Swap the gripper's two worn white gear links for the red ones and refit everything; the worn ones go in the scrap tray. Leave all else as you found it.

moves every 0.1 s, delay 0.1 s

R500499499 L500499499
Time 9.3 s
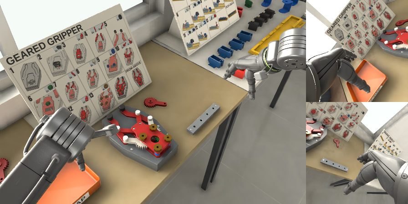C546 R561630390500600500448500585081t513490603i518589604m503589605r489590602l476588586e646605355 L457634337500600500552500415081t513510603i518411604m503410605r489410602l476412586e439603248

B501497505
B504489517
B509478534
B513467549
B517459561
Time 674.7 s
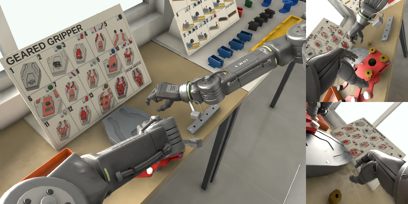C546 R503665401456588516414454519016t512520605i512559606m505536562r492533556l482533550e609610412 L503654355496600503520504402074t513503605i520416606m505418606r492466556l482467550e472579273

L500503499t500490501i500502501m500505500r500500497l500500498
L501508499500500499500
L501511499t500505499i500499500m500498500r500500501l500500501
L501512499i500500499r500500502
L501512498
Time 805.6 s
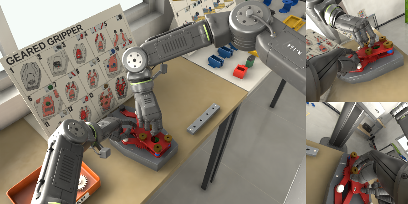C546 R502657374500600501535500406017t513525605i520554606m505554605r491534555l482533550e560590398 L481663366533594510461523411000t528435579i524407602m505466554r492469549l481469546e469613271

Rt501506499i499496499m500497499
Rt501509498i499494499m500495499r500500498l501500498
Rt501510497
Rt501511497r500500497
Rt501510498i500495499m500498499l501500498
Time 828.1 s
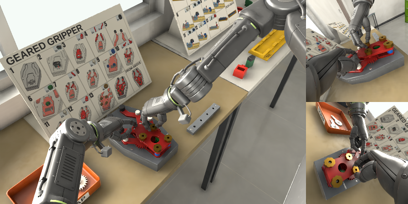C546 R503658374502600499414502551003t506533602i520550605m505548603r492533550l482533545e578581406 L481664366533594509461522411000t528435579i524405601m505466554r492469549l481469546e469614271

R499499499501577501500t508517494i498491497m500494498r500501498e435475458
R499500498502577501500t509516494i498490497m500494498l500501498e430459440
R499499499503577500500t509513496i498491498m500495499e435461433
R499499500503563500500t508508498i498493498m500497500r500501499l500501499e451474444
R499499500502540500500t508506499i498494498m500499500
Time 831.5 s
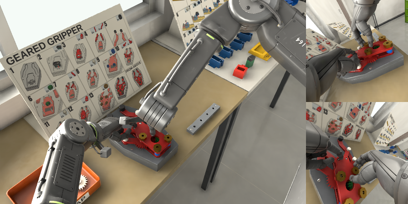C546 R502658374500600500505500600027t513520604i520559605m505559605r492534555l482533550e552568382 L481664366533594509461522411000t528435579i524406601m505466554r492469549l481469546e469613271

Li500504502
Li500503502
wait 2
R501500500500499500500
R501500500500497500500 Li499502500
R501499501500493500500 Li499501500
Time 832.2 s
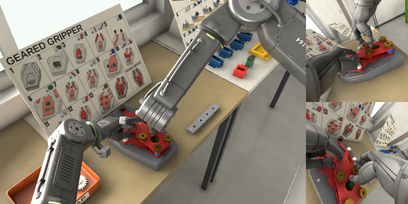C546 R502658374500600500505500600027t513520604i520559605m505559605r492534555l482533550e552568382 L481663366533594510461523411000t528435579i525407602m505466554r492469550l481469546e469613271

R501498501500486500500
R501498501500467500500e516490509
R502498501500448500500
R502498500499432500500e546508543
R503498499499425500500e563533562
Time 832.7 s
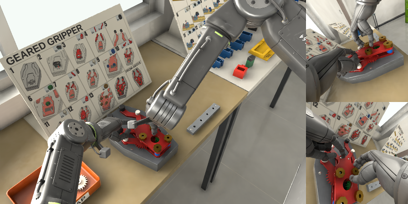C546 R502657374500600501466500594027t513520604i520559605m505559605r492534555l482533550e559566388 L481663366533594510461523411000t528435579i524407601m505466554r492469549l481469546e469614271

R502498500499423500500e572552566
R502499502500423501500e571551554
R502499503500427502500
R502499502500431502500
R501498501499438502500 Li500503501
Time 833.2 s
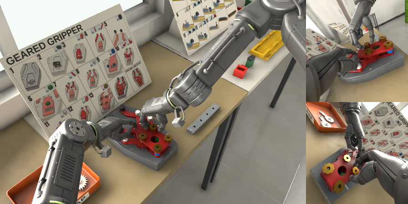C546 R503658374503600501402503518027t513520604i520559605m505559605r492534555l482533550e583580407 L481664366533594509461522411000t528435579i524405601m505466554r492469549l481469546e469614271

R499497501499446502500e511503504
R497497502499452503500e510530510 Li500504502
R498498502499452502500e509553514
R500499501498443501500 Li499505502
R501500500498433500500
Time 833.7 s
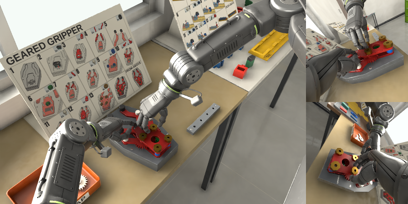C546 R502657374502600502416502446027t513520604i520559605m505559605r492534555l482533550e586590410 L481664366533594509461522411000t528435579i525405601m505466554r492469549l482469546e469613271

R501500499498426500500e462537492
R500500498498424500500e449523484
R500501497498430500500e446506479 Le501500502
R500501497498437500500e443486473
R500500498499447500500e446466468
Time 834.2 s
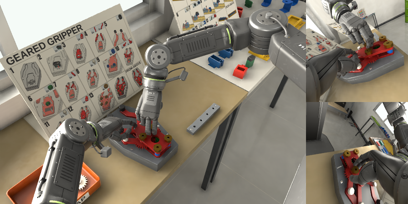C546 R502658374500600501497501400027t513520604i520559605m505559605r492534555l482533550e570598405 L481664366533594509461522411000t528435579i525406601m505466554r492469549l482469546e469613271

R500499500500465500500
Re478478483
Li499505502
R502499501501498500500 Li499504501
hold
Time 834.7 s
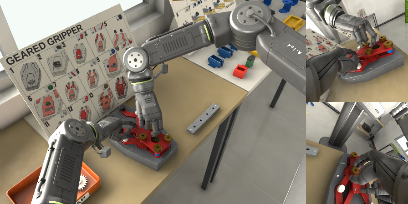C546 R502658374500600500535500406027t513520604i520559605m505559605r492534555l482533550e561589399 L481663366533594509461522411000t528435579i525407602m505466554r492469549l481469546e469613271

R501500500 Li499501500
Li500500501
Li500500501
R501500500t500504500i500495500m500496500
R501501500
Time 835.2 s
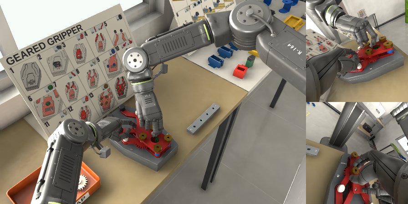C546 R502658374500600500536500407025t513521604i520558605m505558605r492534555l481533550e560589398 L481663366533594510461523411000t528435579i525407602m505466554r492469550l481469546e469614271

R501501500500501500500t500504500i500495500m500495500
R501501500500502500500t500501500i500499500m501500500
R501501500500505500500t500505499i500497499m500498499l501500499
R501501500500508500500t500510497i499495498m500495498r500500497l501500498
R501500500500520500500t501511497i499494498
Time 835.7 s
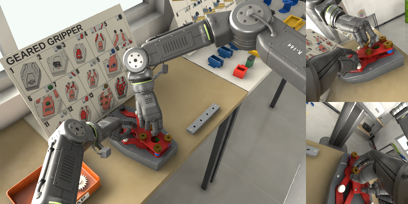C546 R502658374500600500533500406017t513525604i520554605m505555605r492534555l482533549e561589399 L481663366533594509461523411000t528435579i525406602m505466554r492469549l481469546e469614271

R501501500500540500500l501500498e532504519
R501501500500559500500t500504499i499498500m500499500r500500498l501500498e549510527
R501501501500572501500t500504499m500499500r500500498
R501500501500575501500t500507499i499497500m501498500r500500498l500500498
R501500501499574502500t501508498i499496499m501496499r500500498l500500498
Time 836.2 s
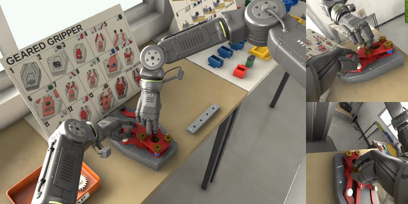C546 R502658374501600502469502405012t513528603i520552604m504553604r492534551l483533546e578589407 L481663366533594509461522411000t528435579i525406602m505466554r492469549l481469546e469614271

R500500499499568502500t501509498i499495499r500500498e519454495
R500501498498554502500i499494499m500495499l500501498
R501500499498541502500i499496499r499501498e487445476
R502501499499531501500t498507498i499497499m500499500e484456476
R502501499499527500500t498506499l500501499e489475485
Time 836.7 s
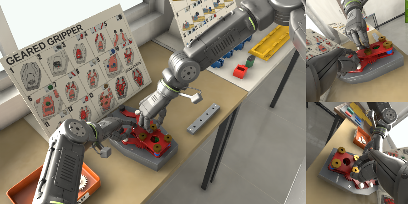C546 R502658374500600501409501458010t515528604i520551605m505550604r492534548l482534544e580570402 L481663366533594509461523411000t528435579i525406602m505466554r492469549l481469546e469614271

R502501498499525499500t498504499i499497500r500501501l500500501 Li499501500
R501501498499529500500t499503499i499497500m501499500e512529517
R501502500500543500500t499502499i499500500m501499500r500500502l501499502e513550524
R500502502501560501500i499499500r500499503l501499502
R500501504501572501500l501500502
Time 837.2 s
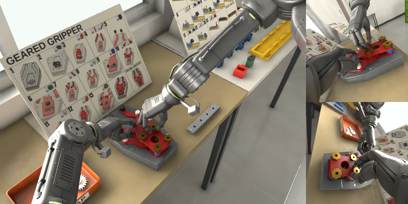C546 R503658373502600500400502509013t513527604i520551605m505554605r492535550l481533545e582578406 L481663366533594509461522411000t528435579i524406601m505466554r492469549l481469546e469614271

R500501504501578502500t500501500i500501500m500498500r500500502l501500502e456511486 Li500502501
R500501501501579501500i500501500m500498500r500500502e439486467 Li500502501
R500501500502579500500i500499500l501500501e430464447
R501501500502578499500t500501500i500501500m501500500l500500501e430457433 Li499503501
R501500500503573499500i500499500m500499500r500500501e441467436
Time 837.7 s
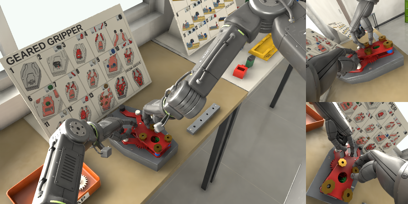C546 R502658374500600498460502592012t512526604i520550605m505552605r492534553l482533548e561573393 L481664366533594509461522411000t528435579i525405601m505466554r492469549l481469546e469614271

R502500500502553500500t501501500e461482454
R501500500502530500500l500500501
Li499503502
hold
Li499504502
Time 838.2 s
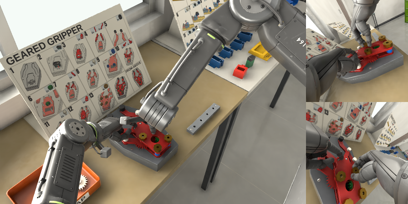C546 R502658374500600501505499600013t511525605i520550605m505552605r492534554l482533549e552568382 L481664366533594509461522411000t528435579i524405601m505466554r492469549l481469546e469614271

hold
Rt501501500i500501500m500501500
Rt501498500i499503500m500502500r500500501 Li500501500
Rt500498500i499505500m501503500r500500502l501499501
Rt500497500i499506500m501504500
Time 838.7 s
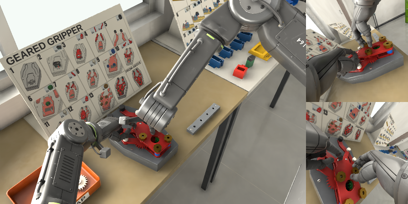C546 R502658374500600501505499600019t512523605i521553605m505555606r492534554l481533549e551568381 L481663366533594510461523411000t528435579i525407601m505466554r492469550l481469546e469614271

hold
Rt500498500i500502500
hold
hold
R502501501500499500500
R502501501500498500500
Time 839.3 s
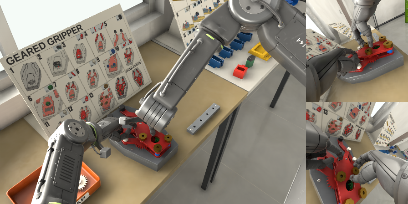C546 R502658374500600501505499600026t512520605i520559606m506559606r492534556l482532550e552568382 L481663366533594509461523411000t528435579i525407601m505466554r492469549l481469546e469614271

R502500501500494500500
R501499501500491500500
R501499501500476500500
R501498501500456500500e522490515
R501498500499437500500e539500534
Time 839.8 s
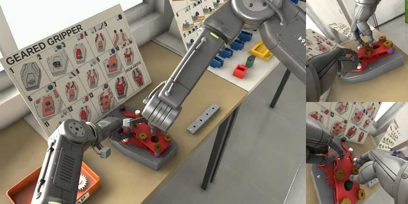C546 R502658374500600500483500598026t512520605i520559606m506559606r492534556l482532550e555566384 L481663366533594509461523411000t528435579i525407601m505466554r492469549l481469546e469614271

R502498499499427500500e556522555
R502498499499423500500e569545566
R502498501500422501500e572553560
R502498502500425502500e565545544
R502498502500430502500e549527526 Li499502501
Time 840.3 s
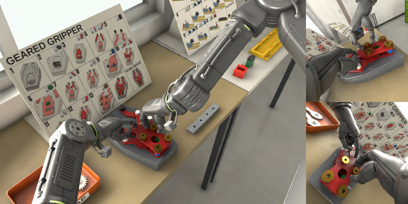C546 R503658374503600500406503535026t512520605i520559606m506559606r492534556l482532550e578579405 L481664366533594509461522411000t528435579i525405601m505466554r492469549l481469546e469614271

R501498501499435502500
R499498502499441502500e517509507
R498497502499446503500e509522507 Li499504502
R498498502499447503500
R499499501498441502500 Li499505502
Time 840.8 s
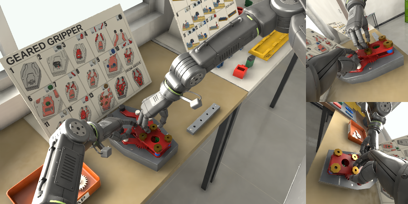C546 R503657374502600502411503455026t512520605i520559605m506559606r492534556l482532550e587586410 L481664366533594509461522411000t528435579i525405601m505466554r492469549l482469546e469613271

R500499500498433501500
R500499498498426500500e464538493 Li499505502
R500500497497424500500
R500500497497429500500e446511479 Le501500502
R500501497498436500500e444490474
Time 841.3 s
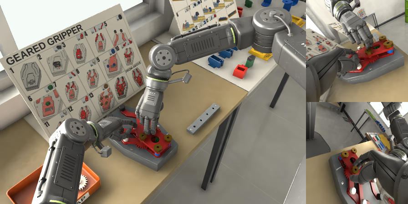C546 R502658374500600501495501400026t512520605i520559606m506559606r492534556l482532550e574600407 L481664366533594509461522411000t528435579i525406601m505466554r492469549l481469546e469613271

R500500498499445500500e446465468
R500499500500463500500m499500500e459466473
R500499501501480500500
R501499502
Li500502501
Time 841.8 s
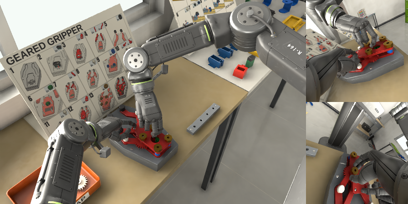C546 R502658374500600500536500407026t512520605i520559605m505558605r492534556l482532550e561590399 L481663366533594510461523411000t528435579i524407602m505466554r492469550l481469546e469613271

Rm501500500 Li500501500
Rt500502500i500499500m501499500
R501500500t500506500i500494500m500495500
R501501500t500506500m500495500
R501501500500501500500t500503500i500497500m500497500
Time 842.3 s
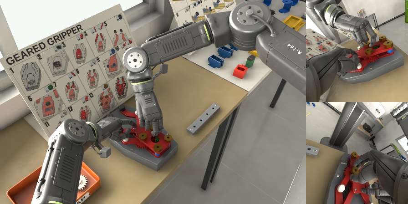C546 R502658374500600500536500407018t513524605i520555606m505555606r492534556l482532550e561590399 L481663366533594509461523411000t528435579i525407601m505466554r492469549l481469546e469613271

R501501500500503500500t501507498i499496499m500496499r500500499
R501501500500506500500t501514496i499493498m500493498r500500497l500500498
R501501500500509500500t501518494i499491497m500491496l501500498
R501502500500524500500r500500497l501500498
R501503500500544500500l501501498e535504520
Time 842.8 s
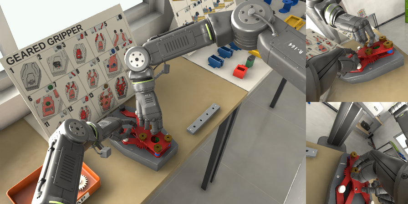C546 R502658374500600501526500403009t513529604i520550604m506551604r492534553l483532548e563590400 L481664366533594509461522411000t528435579i525406601m505466554r492469549l481469546e469613271

R501501500500563500500r500500498e551507527 Li499501501
R501500500500573501500t501512496i499496499m499495498r500500498l500500498
R500500500500575501500t502513495i498495499r500500498l500500498
R500500500499573502500t502514495m499493498r499500498 Li500503501
R499500499499565502500r499500498l500500498e514451492
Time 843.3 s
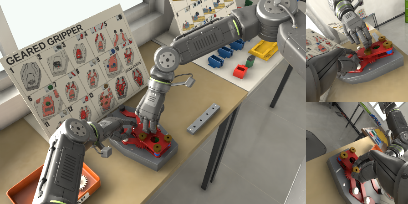C546 R503658374502600502438503422009t512530603i520551605m505552604r492534550l482533545e581586408 L481664366533594509461522411000t528435579i524406601m505466554r492469549l481469546e469613271

R499500499498552502500r500501498l500501498 Li500502501
R501500499499539502500e486446475
R501500499499531501500t503513496r500501499e485461478
R502501498500527500500t503511497m501498500l500501499e493483490 Li499503501
R501501497499525500500t502508498i499494499m501499500r499501499
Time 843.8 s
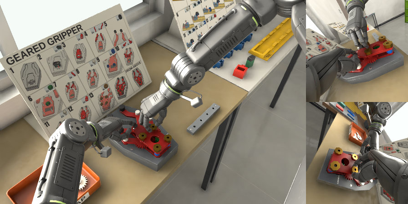C546 R503658375501600501405501470007t511530603i520552605m504548604r492535548l482534543e579568401 L481664366533594509461522411000t528435579i525405601m505466554r492469549l481469546e469614271

R501502497500533500500t503506499i499496499m501500500e512537519
R500501499501548500500t503505499i500499500r500501500l500500501e507550521 Li498504502
R500501501501564500500t503504499i499498499r500500501
R499500502502574501500t502503499i500499500m500498500r500499502l501499502e469529498
R499501502502578502500t502500500i500501500m500499500r500499503l501499503e450505481 Li499504501
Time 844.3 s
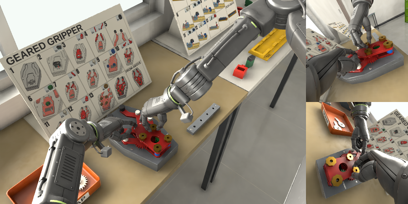C546 R503658374502600499411502545011t512528604i521551605m505551605r491535549l482534544e579581406 L481663366533594509461522411000t528435579i524407602m505466554r492469549l481469546e469613271

R500501500502578501500t501501500r500499504l501499503e435479461
R500502499502578501500t501501500l501499503e429460442 Li500501500
R500502500502579500500t502508498i499496499m500497499r500499502e432459432
R500501500503568500500t503512497i498494499m500494498l501500500e446471439
R501500500502546500500t503517495i498492498m500492497r500501498l501501498 Li500500501
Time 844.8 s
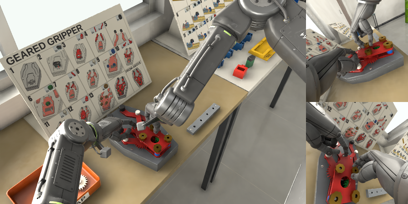C546 R502658374500600499486501599015t510525604i521553605m504552605r492534553l482533548e556569387 L481663366533594510461523411000t528435579i524407601m505466554r492469550l481469546e469614271

Rt504520494i497490497m500491497r500500498 Li500501501
Rt505520494r500500498l500501498
Rt505518495m500491497r500500498l500500498
Rt504513496i498492498m501493497r500500498
Rt503510497i499495498m501496498r500501498l501501498
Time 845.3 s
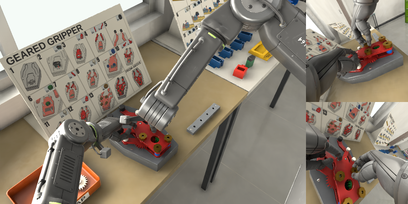C546 R503657374500600500506500600010t511529604i521551605m504551605r492534549l481534544e552568382 L481663365533594509461523411000t528435579i524407601m505466554r492469549l481469546e469614271

Rt502508498i499496499m501496499
R500505501t502505499i498497499m501498499r499500502l501500502
Rt501501500i499499500m500500501r500499504l500499504
Rt501498500i499502500m500503500r500499505
Rt501496500i499504500m500505500l501499503
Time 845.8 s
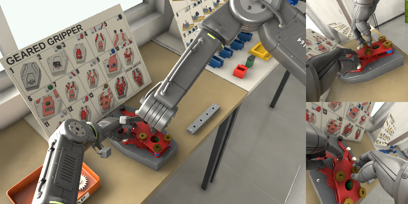C546 R502658374500600500506500600016t511525605i521554606m504553605r492534552l481534547e552568382 L481664366533594509461522411000t528435579i525406601m505466554r492469549l481469546e469614271

Rt501495500i499505500m501506500r500500502l501499502
Rt501496500r500500502l501499502
hold
hold
hold
